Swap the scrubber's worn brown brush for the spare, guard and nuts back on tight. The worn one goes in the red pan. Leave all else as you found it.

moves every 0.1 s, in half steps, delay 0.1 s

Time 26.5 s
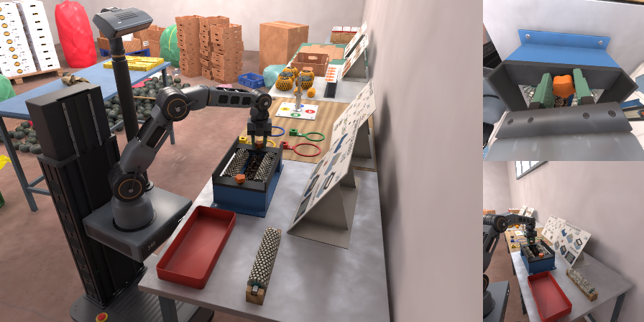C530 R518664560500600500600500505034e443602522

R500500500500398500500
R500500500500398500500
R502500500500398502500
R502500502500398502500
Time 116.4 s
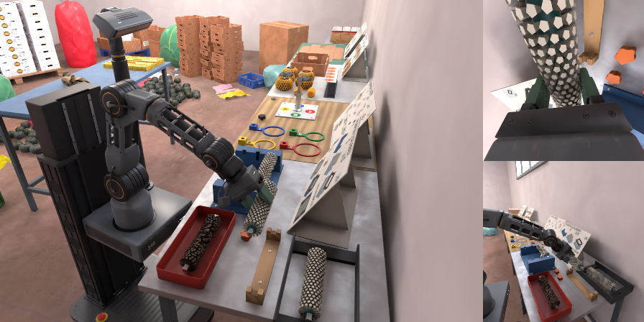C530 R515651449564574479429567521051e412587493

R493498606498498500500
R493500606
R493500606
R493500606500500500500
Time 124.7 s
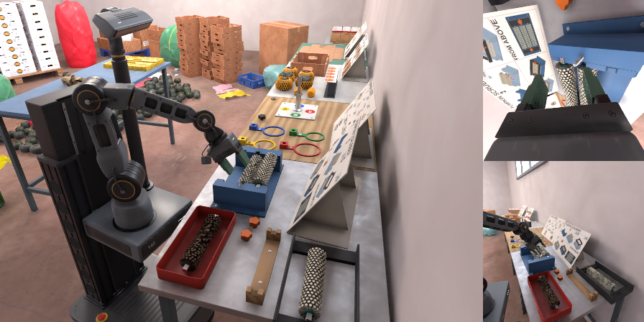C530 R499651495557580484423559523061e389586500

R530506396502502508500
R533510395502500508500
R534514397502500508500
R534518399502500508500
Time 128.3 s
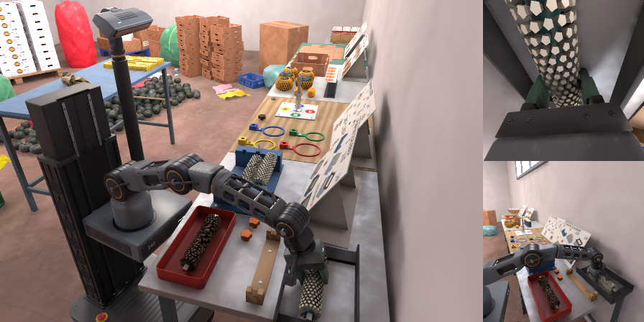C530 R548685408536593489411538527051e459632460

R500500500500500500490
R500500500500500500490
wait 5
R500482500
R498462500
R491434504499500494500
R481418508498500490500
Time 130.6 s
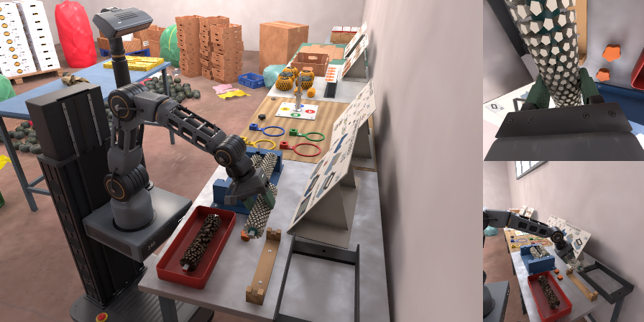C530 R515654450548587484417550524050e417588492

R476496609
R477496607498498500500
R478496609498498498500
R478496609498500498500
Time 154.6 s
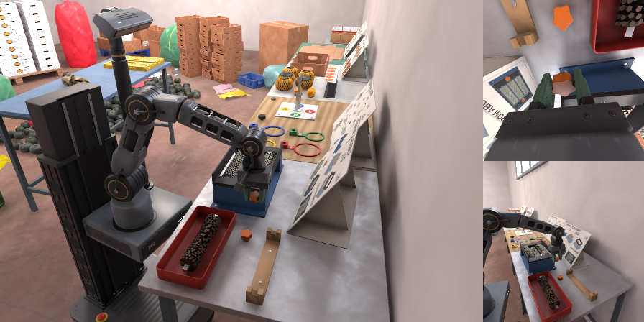C530 R511662470505600498404505526034e429592492

R504464520493470485500
R504464522492468483500
R504466522492468483500
R506468527493468485500
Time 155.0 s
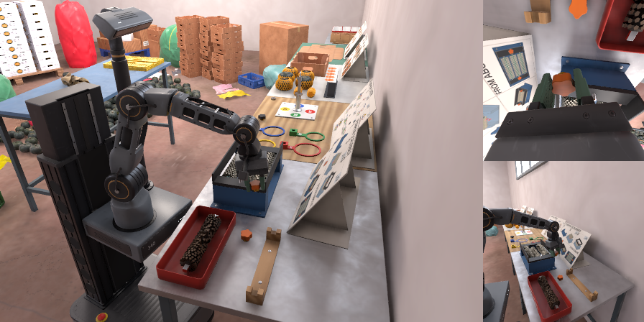C530 R511654474517598495402517503034e422589495

R506470538494466489500
R507478556495466495500
R508486576496464499500
R507494593497464505500
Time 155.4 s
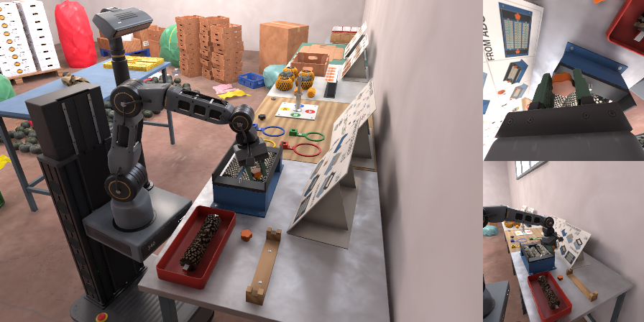C530 R513649484525597496405523477034e417588497

R507500601498466509500
R507502605498466511500
R507500605498464511500
R505502603498464511500
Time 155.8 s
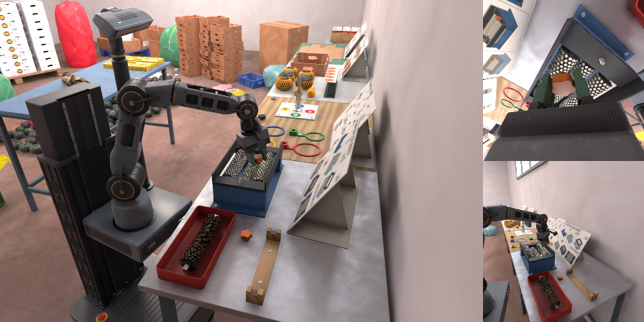C530 R514648506519598499414516452034e420588501

R505502605498466511500
R507502605498466511500
R507502605498464511500
R507500603498466511500
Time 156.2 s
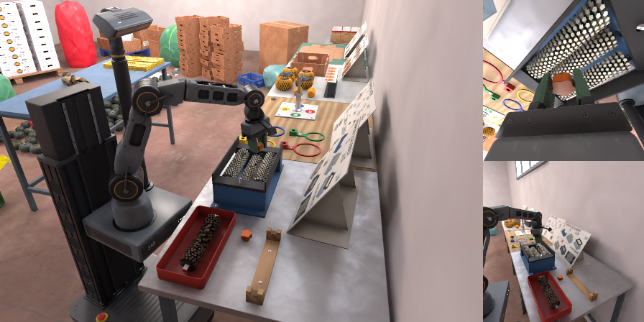C530 R516649529511599501428509431034e427591506

R507500603498466511500
R507502601498466511500
R507506593498468511500
R504522569500476508500
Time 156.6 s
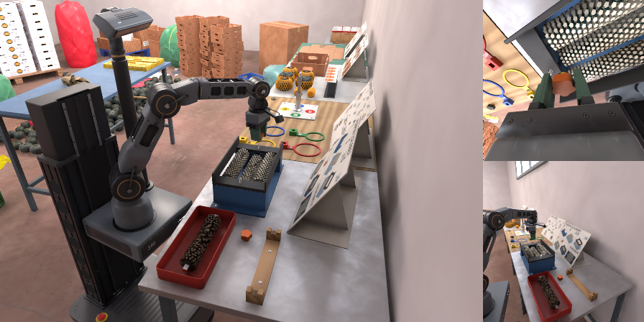C530 R517649552503600500448502414034e437597516

R503540546501486504500
R501542522500494502500
R499536506
R500520498
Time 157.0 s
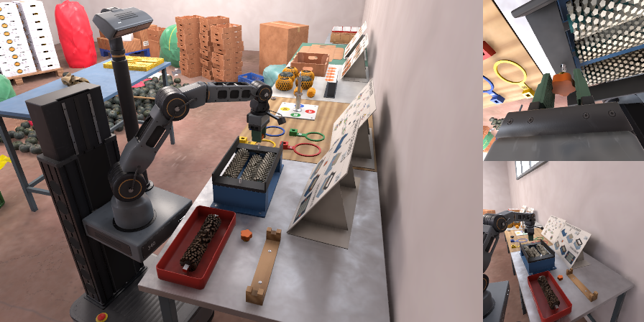C530 R517657560499600500457500410034e442602522

hold
R500500500
hold
R500500500
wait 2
R500502498
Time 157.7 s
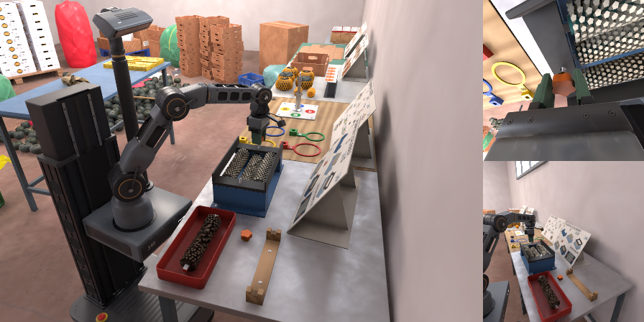C530 R518659560500600500457500410034e442602522

R500506498
R500506500
R500508500
R500510500
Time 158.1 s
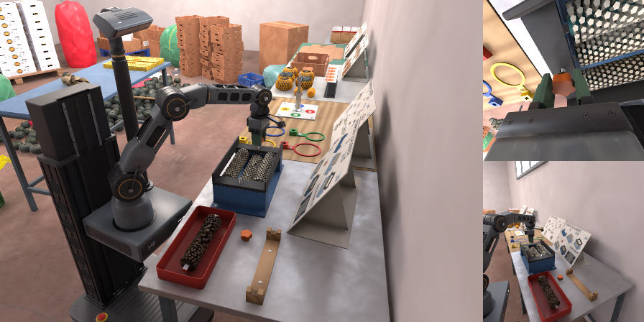C530 R518660560500600500457500410034e442602522

R500510500
R500510500
R500512500
R500512500
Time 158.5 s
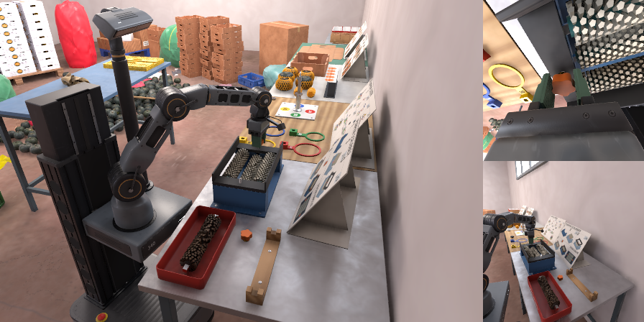C530 R517662560500600500457500410034e442602522

R500510500
R500506500
hold
hold
R502504502500542500500
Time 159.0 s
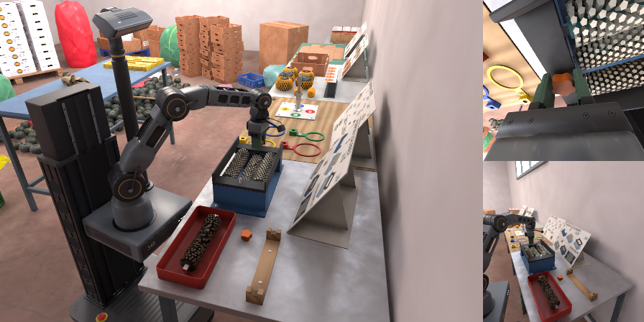C530 R517663560500600500457500410034e442602522

R502504502500586500500
R502504502500606498500
R502504500498606498500
R502504500498606500500
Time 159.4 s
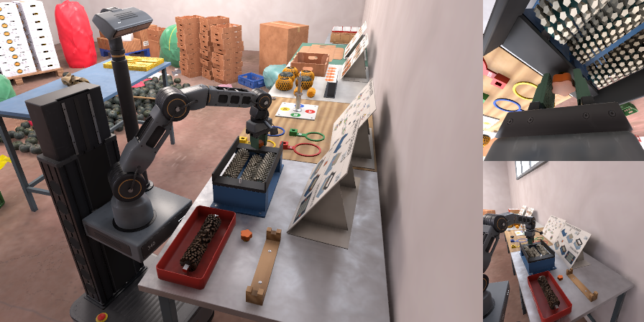C530 R518663560500600500418500442034e442602522

R502504500498606500500
R502504500498608500500
R500504500498608500500
R500504500498606500500
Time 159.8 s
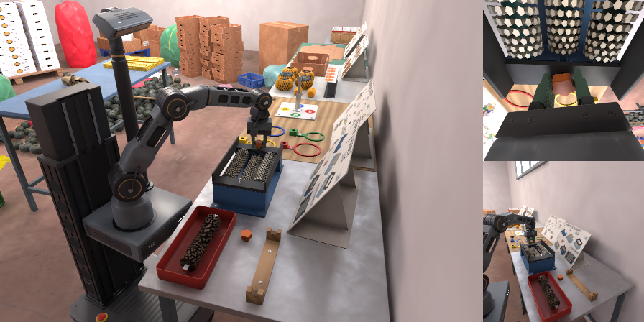C530 R518663560500600501402500517034e443602522

R500504500498606500500
R498504500498606500500
R498504500498606500500
R498504500498606500500
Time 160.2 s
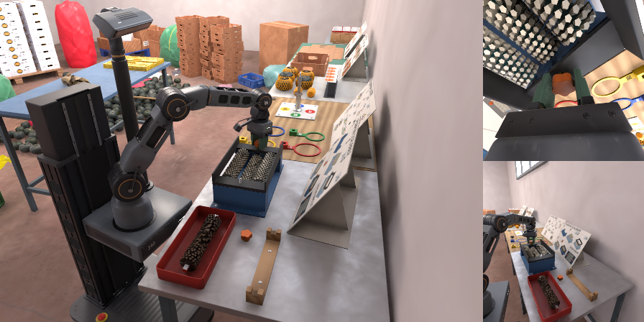C530 R518663560501600501443500582034e443602522

R498504500498606500500
R496504501498608502500
R496504503498606502500
R496504503498606502500
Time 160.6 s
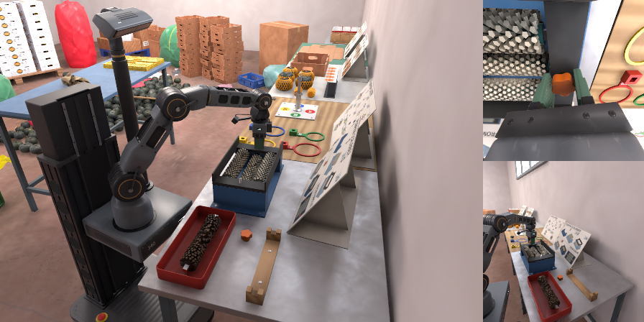C530 R518663560501600500519499598034e443602522

R496504503498606502500
R497504505498608500500
R499504504500608500500
R499504504500606502500
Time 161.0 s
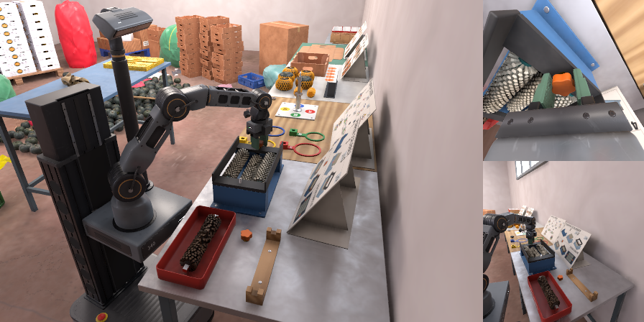C530 R518663559501600500583499556034e442602522

R499504504500606502500
R499504506500606500500
R499504506500606500500
R501504506500606502500
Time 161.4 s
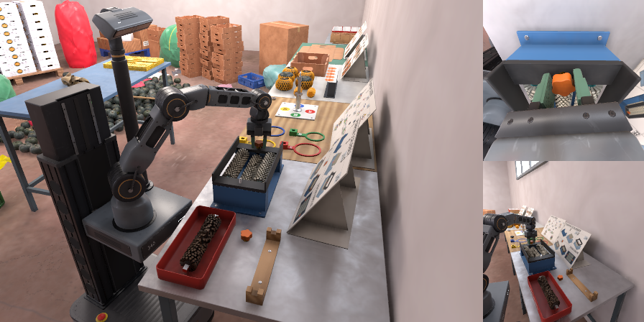C530 R518664559501600500598499480034e442602522

R501504506500598500510
R501502506500562500509
R503502505500516502500
R503502505500460500500
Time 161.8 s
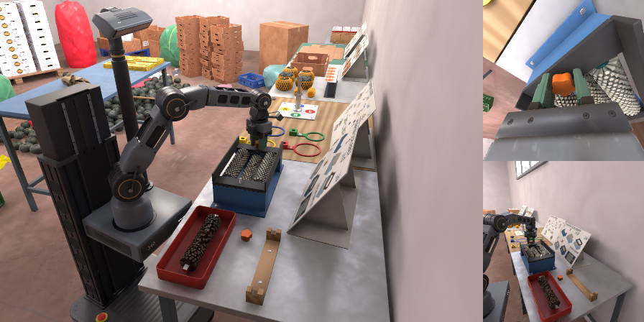C530 R517664560500600500566500425034e442602522

R501502504500416500500
R498498498500396500500
R500500498500392502500
R500500500500392502500
